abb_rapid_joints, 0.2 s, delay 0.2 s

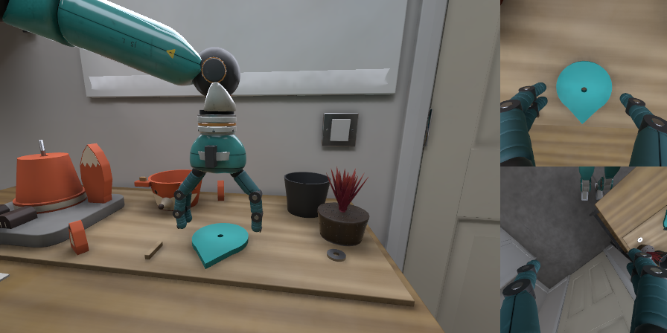R joints 127 58 -74 84 -58 111 152, 418 -135 407, 0 0 -100, 0 100 0, 126, tips 0 -75 146, 12 74 147, -12 74 147. L joints 83 90 -87 114 -86 70 -12, 392 367 48, -1 1 -100, 60 -80 -1, 109, tips 0 64 145, 12 -63 146, -12 -63 146. Torso joints 480. Base. Head 46 13. Camera 173 67 226, 68 70 -22, 72 -70 0
T_ROB_R: MoveAbsJ [126.9,57.6,-73.6,84.5,-58.2,110.5,151.8], vmax, fine, tool0;
T_ROB_R: g_MoveTo 126.1;
T_ROB_R: Set_thumb [0.0,-74.9,145.6];
T_ROB_R: Set_index [11.5,73.6,146.7];
T_ROB_R: Set_middle [-11.5,73.6,146.7];
T_ROB_L: MoveAbsJ [83.3,90.1,-87.4,114.2,-86.3,69.8,-12.1], vmax, fine, tool0;
T_ROB_L: g_MoveTo 109.4;
T_ROB_L: Set_thumb [0.0,63.8,145.5];
T_ROB_L: Set_index [11.5,-62.6,146.5];
T_ROB_L: Set_middle [-11.5,-62.8,146.5];
Set_torso [479.7];
Set_base [0.0,0.0,0.0];
Set_head [45.9,13.0];

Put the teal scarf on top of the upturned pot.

T_ROB_L: MoveAbsJ [80.8,88.5,-88.1,113.2,-88.4,67.3,-11.5], vmax, fine, tool0;
T_ROB_L: g_MoveTo 101.6;
T_ROB_L: Set_thumb [0.0,59.3,146.0];
T_ROB_L: Set_index [11.5,-59.1,147.0];
T_ROB_L: Set_middle [-11.5,-59.3,147.0];
Set_base [0.1,0.0,0.0];
Set_head [45.7,13.0];
